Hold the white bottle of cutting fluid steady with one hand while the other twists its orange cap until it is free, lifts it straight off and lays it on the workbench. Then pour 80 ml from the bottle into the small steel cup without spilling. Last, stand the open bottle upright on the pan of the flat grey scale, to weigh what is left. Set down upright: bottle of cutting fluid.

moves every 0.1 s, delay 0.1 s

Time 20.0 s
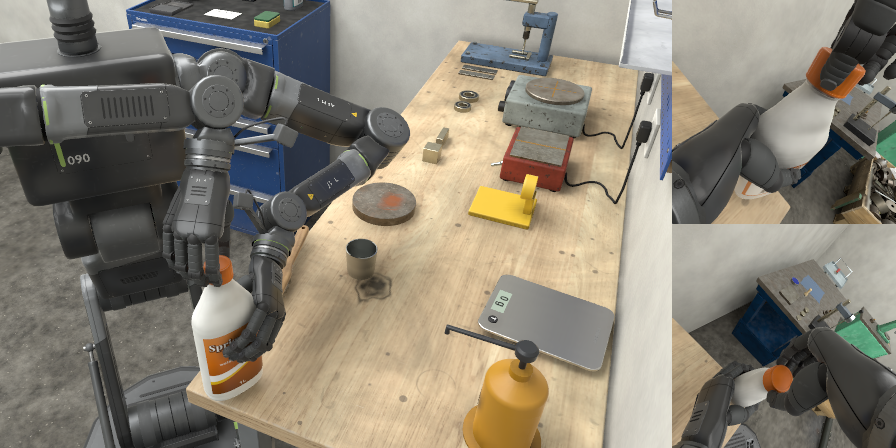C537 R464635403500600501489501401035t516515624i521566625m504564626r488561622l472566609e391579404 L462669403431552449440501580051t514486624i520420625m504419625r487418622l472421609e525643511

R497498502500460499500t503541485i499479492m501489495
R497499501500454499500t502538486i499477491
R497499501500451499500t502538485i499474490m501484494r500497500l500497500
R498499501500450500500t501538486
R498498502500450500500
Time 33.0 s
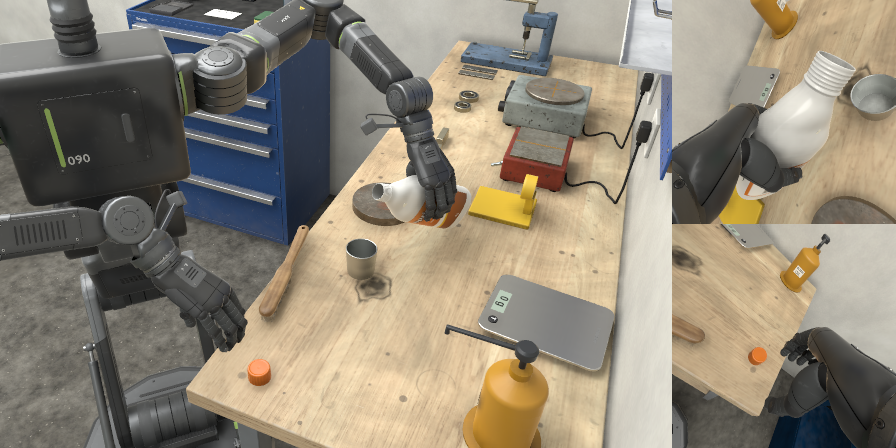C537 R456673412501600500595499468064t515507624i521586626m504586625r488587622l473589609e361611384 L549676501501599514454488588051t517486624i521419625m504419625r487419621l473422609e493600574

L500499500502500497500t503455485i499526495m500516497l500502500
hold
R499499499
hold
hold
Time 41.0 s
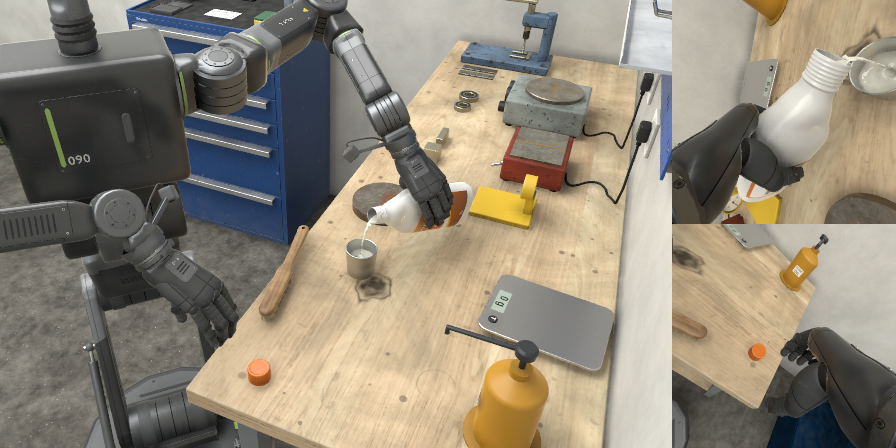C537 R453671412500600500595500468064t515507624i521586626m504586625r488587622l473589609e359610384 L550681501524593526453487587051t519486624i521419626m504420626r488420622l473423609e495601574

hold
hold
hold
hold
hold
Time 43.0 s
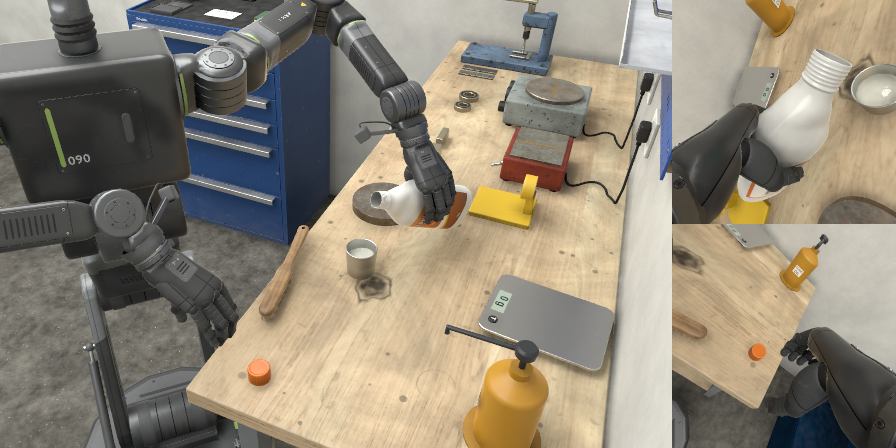C537 R453671412500600500595500468064t515507624i521586626m504586625r488587622l473589609e359610384 L549678501508598517455489589051t519486624i521420626m504420626r488420622l473423609e494597573

hold
hold
hold
hold
hold
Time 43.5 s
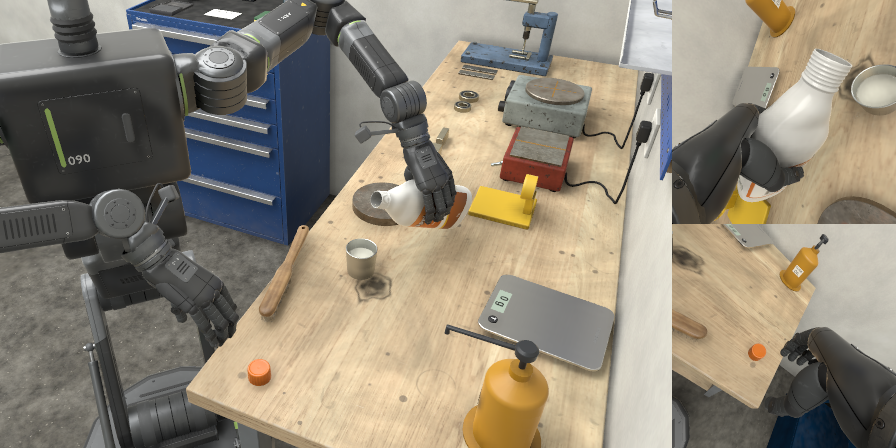C537 R453671412500600500595500468064t515507624i521586626m504586625r488587622l473589609e359610384 L549678501508598517455489589051t519486624i521420626m504420626r488420622l473423609e494597573

hold
hold
L502492497498498500500
L505487494496495501500
L510481491494492502500
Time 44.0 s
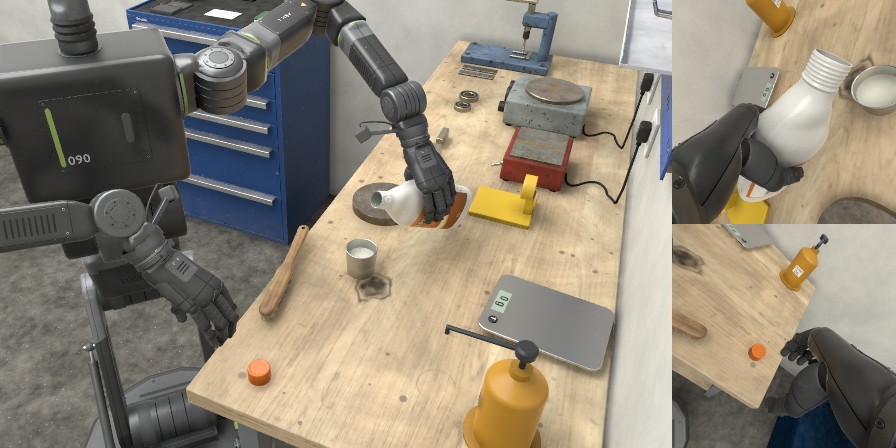C537 R453671412500600500595500468064t515507624i521586626m504586625r488587622l473589609e359610384 L550677500507599515454490588051t519486624i521420626m504420626r488420622l473423609e494597573

L512479488492491503500
L516476485490488503500
L519474482488486503500
L520474480488485503500
L521474479488485503500
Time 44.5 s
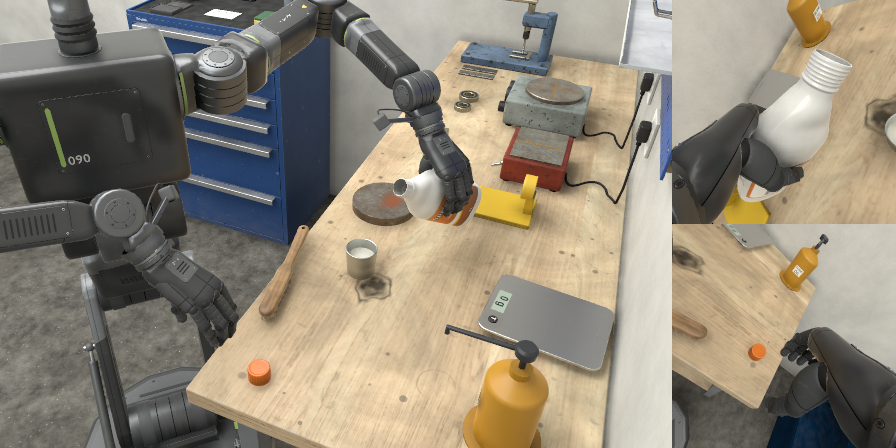C537 R453671412500600500595500468064t515507624i521586626m504586625r488587622l473589609e359610384 L556668494500600501440499580051t519486624i521420626m504420626r488420622l473423609e496599573

L521476478488485503500e513507491
L521478478488485503500e513508491
L521481477488485503500
L521482477488484503500
L521484477489484502500
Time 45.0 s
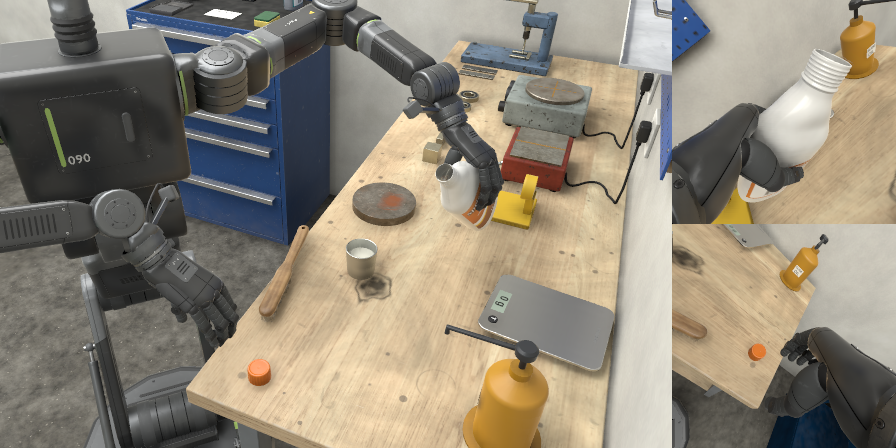C537 R453671412500600500595500468064t515507624i521586626m504586625r488587622l473589609e359610384 L567659483496598479421510561051t519486624i521420626m504420626r488420622l473423609e502602568

L520486477489484502500
L520488476488484502500
L521489476488484502500
L520492477489484502500
L520493477489484502500
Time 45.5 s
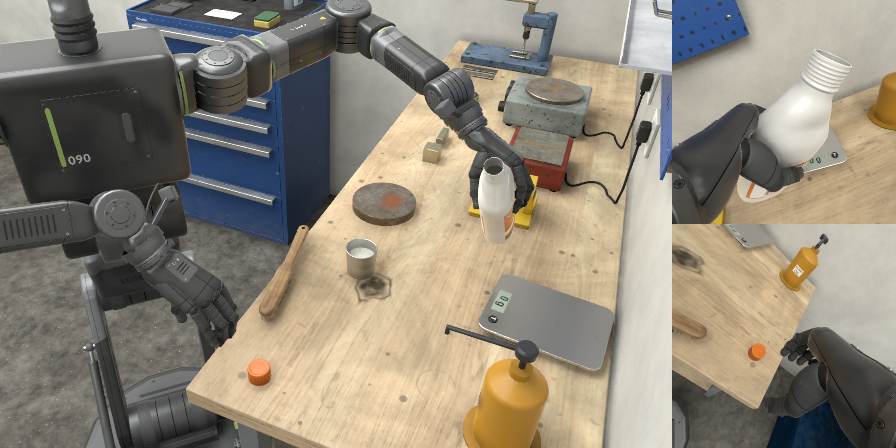C537 R453671412500600500595500468064t515507624i521586626m504586625r488587622l473589609e359610384 L580653469501590457406516531051t519486624i521420626m504420626r488420622l473423609e511604560

L519496477488484501500
L519497477488484501500
L518500478488484501500
R498499500 L518501479488484502500
L518503480487484502500
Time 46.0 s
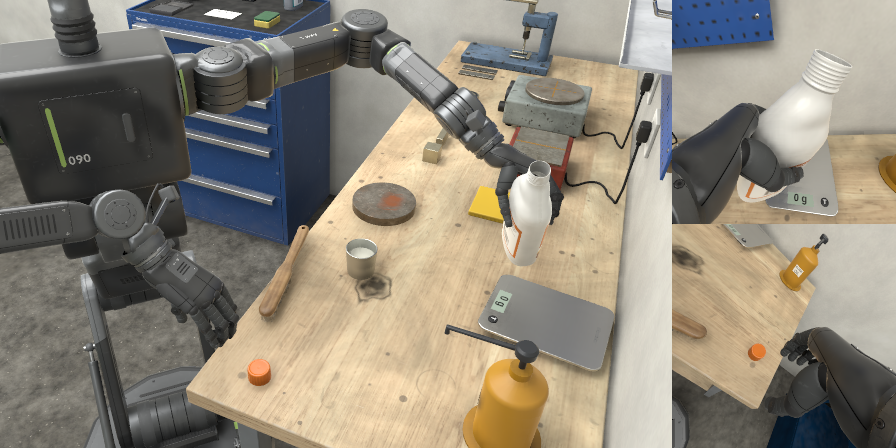C537 R454671412500600500595500468064t515507624i521586626m504586625r488587622l473589609e359610384 L590653458510581442401516505051t518486624i521420626m504420626r488420622l473423609e517608553

L518504480487484501500
L517506481487484501500
L516508482487485501500
L515510484487485502500
L515511485487486501500
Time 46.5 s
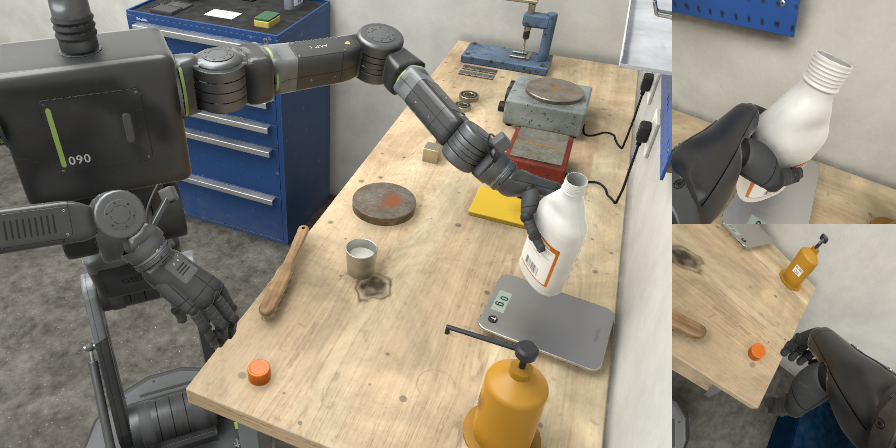C537 R453671412500600500595500468064t515507624i521586626m504586625r488587622l473589609e359610384 L601658446527565429404510473051t518486624i521420626m504420626r488420622l473423609e525612538

L513514487487487501500
L510517490489489501500
L505520495494493501500
L501521499
L498516502500499500500t504454484r500506499l500502500
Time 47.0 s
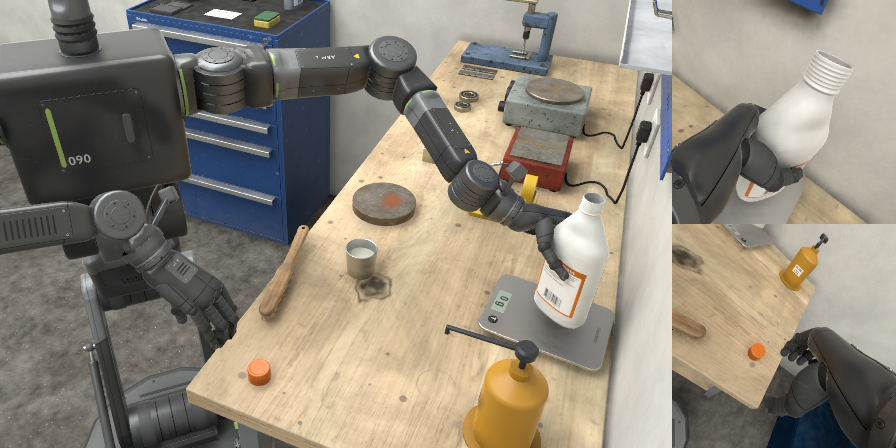C537 R454671412500600500595500468064t515507624i521586626m504586625r488587622l473589609e359610384 L608666440538554425410503456051t517486624i521420626m504420626r488420622l472423609e528614528

L498508502
L498503502
L498501502
hold
hold
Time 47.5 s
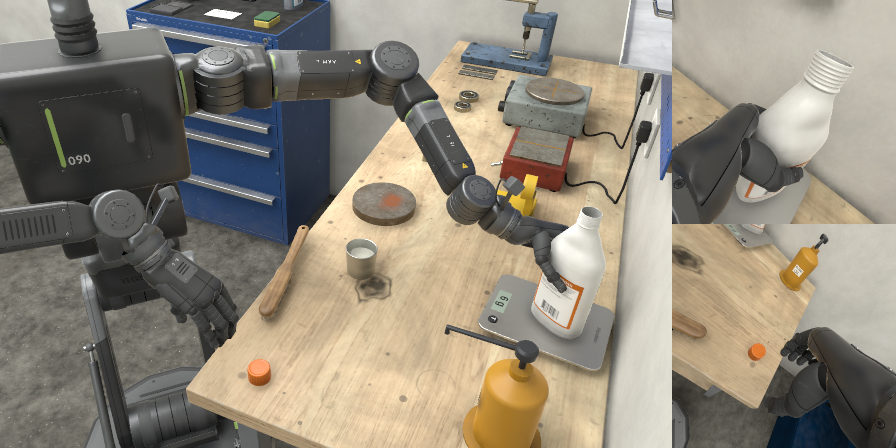C537 R453671412500600500595500468064t515507624i521586626m504586625r488587622l473589609e359610384 L608672441539553425411503455051t518486624i521420626m504420626r487420622l472423609e529615526

hold
L498501501499500501500t501476495i500513498m500508498r500503500
L498502501t499500500i499500500m500501500r499500500l499500500
Lt500501500i500499500m500499500r500499500l500499500
Lt500501500i500498500m500498500r500498500l500498500
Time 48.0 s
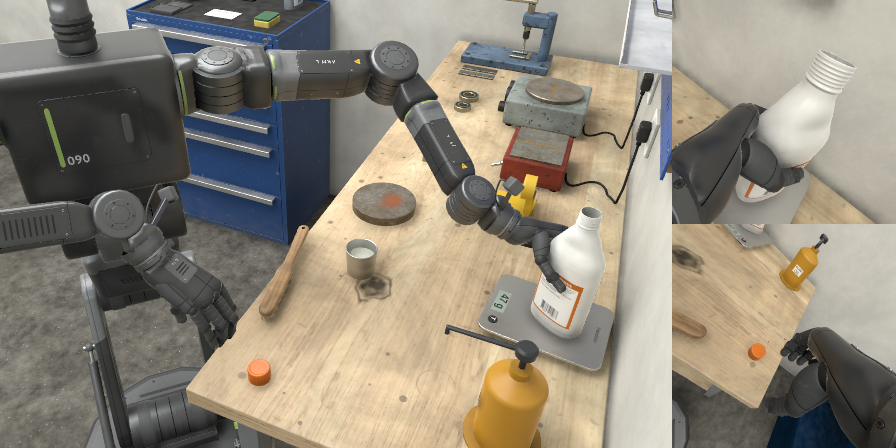C537 R453671412500600500595500468064t515507624i521586626m504586625r488587622l473589609e359610384 L608672441539553425411502455055t518489625i521419626m504419626r487420622l472423609e529615525

Li500498500m500498500r500498500l500497500
L499500501t499500500i500497500m500497500r500497500l500497500
L498498503t498507500i500492500m500493500r500492500l500490500
L496496507t497513499i500488500m500488500r500487500l500487499
L493489511t497517499i500484500m500485500r500486500l500485496
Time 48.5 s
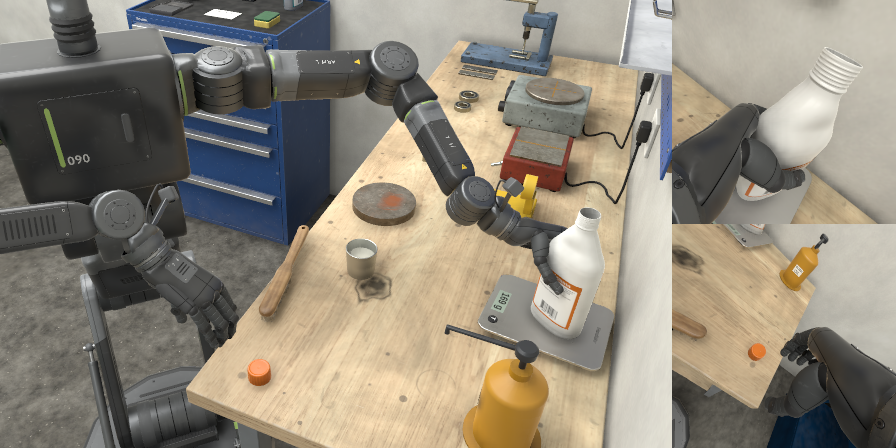C537 R453671412500600500595500468064t515507624i521586626m504586625r488587622l473589609e360610384 L607673441539553425411502455062t518491625i521414626m504415626r487415622l472417609e529615526

L491481516t498515499i500487499m500483499r501487500l500487494
L488473520i500491498r501491500l500490495
L487468524m500495500r500493499
L485465527500500500500i500497499r500497499
L485463529m500501500
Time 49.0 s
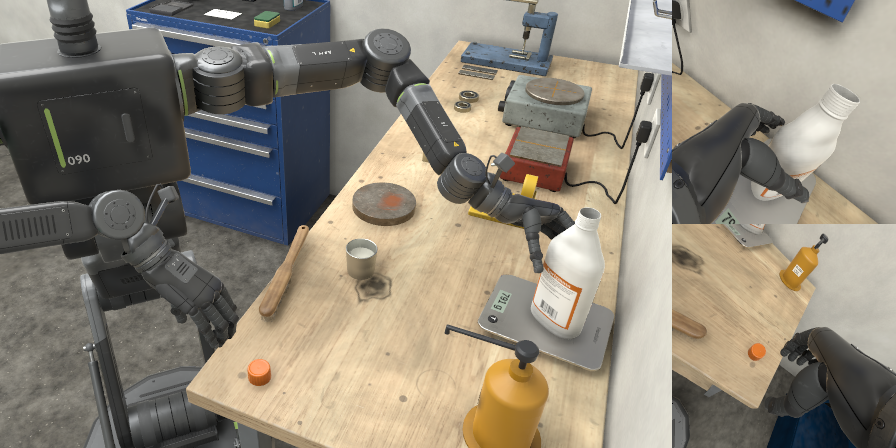C537 R453671412500600500595500468064t515507624i521586626m504586625r488587622l473589609e359610384 L603663449539553425411502455096t515511623i521399626m504394625r488396622l472398603e525612537

L485460527
L487460524
L489463519t500499500
L491468515
L493474510
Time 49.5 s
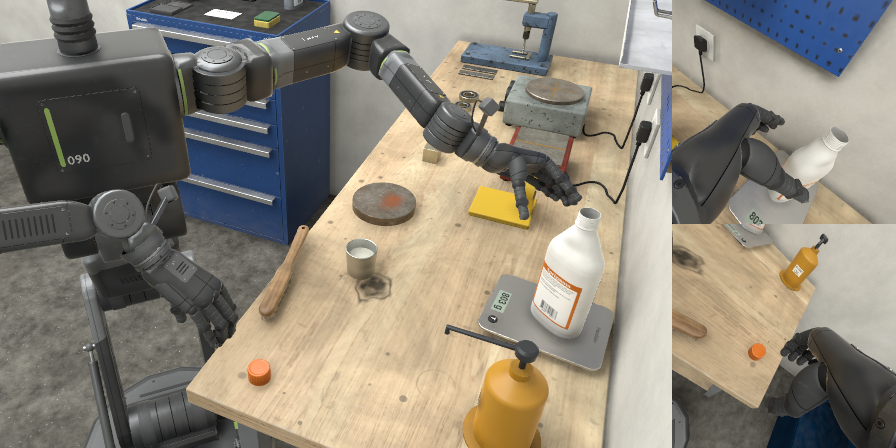C537 R453671412500600500595500468064t515507624i521586626m504586625r488587622l473589609e359610384 L596643463539553425411502455096t515510624i521398626m504395625r488395621l472397603e515608555

L495480508
L497488504
hold
L499499500
hold
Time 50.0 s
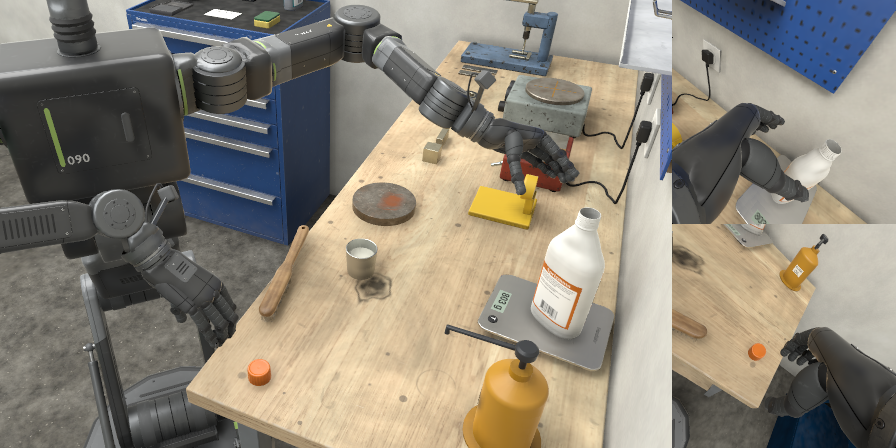C537 R453671412500600500595500468064t515507624i521586626m504586625r488587622l473589609e359610384 L595637466539553425411502455096t515510623i521398625m504395625r488395621l472397603e513607557

hold
hold
hold
hold
hold
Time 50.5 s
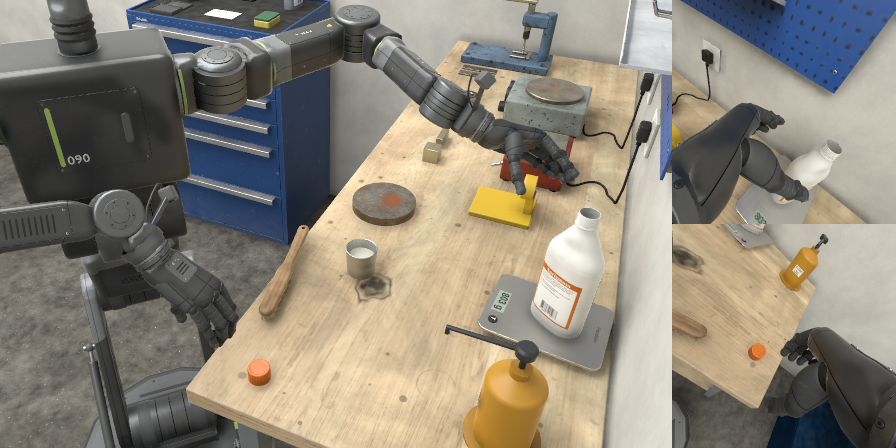C537 R453671412500600500595500468064t515507624i521586626m504586625r488587622l473589609e359610384 L595637466539553425411502455096t515510623i521398625m504395625r488395621l472397603e513607557

hold
hold
hold
hold
hold
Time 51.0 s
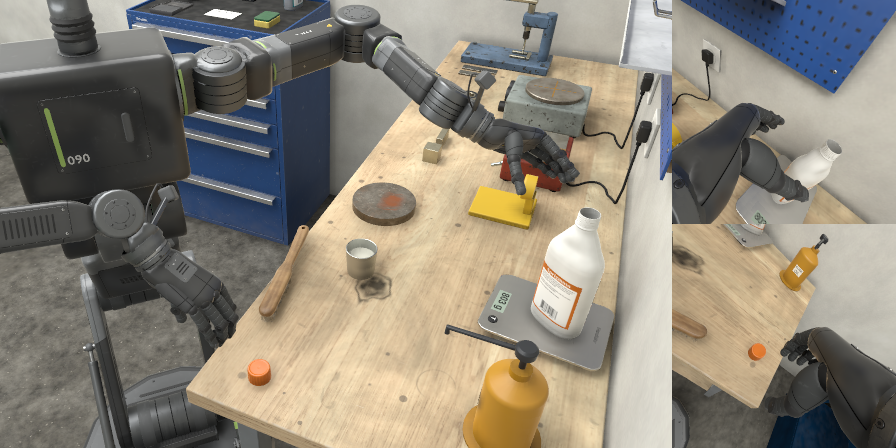C537 R453671412500600500595500468064t515507624i521586626m504586625r488587622l473589609e359610384 L595637466539553425411502455096t515510623i521398625m504395625r488395621l472397603e513607557

hold
hold
hold
hold
hold
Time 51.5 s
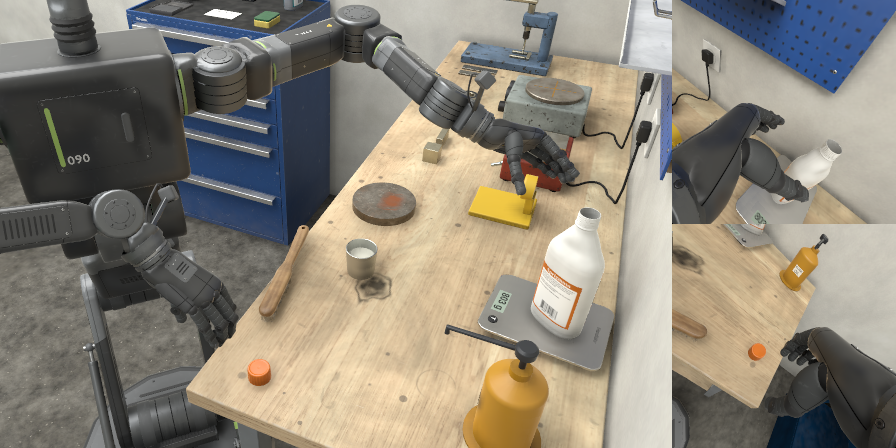C537 R453671412500600500595500468064t515507624i521586626m504586625r488587622l473589609e359610384 L595637466539553425411502455096t515510623i521398625m504395625r488395621l472397603e513607557

done
